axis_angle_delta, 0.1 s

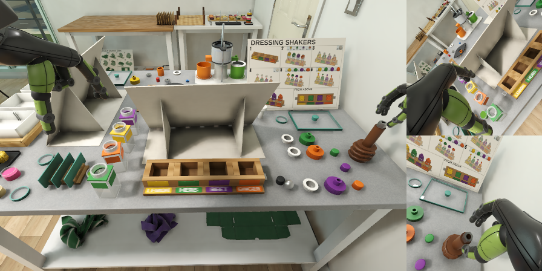R 583 -539 991, 4 16 -99, 97 -24 0, 45, tips 15 17 125, 24 77 125, 6 77 125, -10 40 67, -21 39 60. L 402 220 1141, 0 0 -100, -94 34 0, 96, tips 15 10 124, 24 -104 125, 6 -104 125, -10 -40 66, -22 -39 59. Base. Head 0 41. Camera 106 -1 1336, 75 0 -66, 0 -100 0

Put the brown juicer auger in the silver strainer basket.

right position: 0.0 0.0 -2.2; rotation: 0.42 -0.88 0.23 0.1; gripper: 4.5; thumb: 0.0 0.0 0.0; index: 0.0 0.0 0.0; middle: 0.0 0.0 0.0; ring: 0.0 0.0 0.0; little: 0.0 0.0 0.0
left thumb: 0.0 0.0 0.0; index: 0.0 0.0 0.0; middle: 0.0 0.0 0.0; ring: 0.0 0.0 0.0; little: 0.0 0.0 0.0
base: 0.0 0.0 0.0
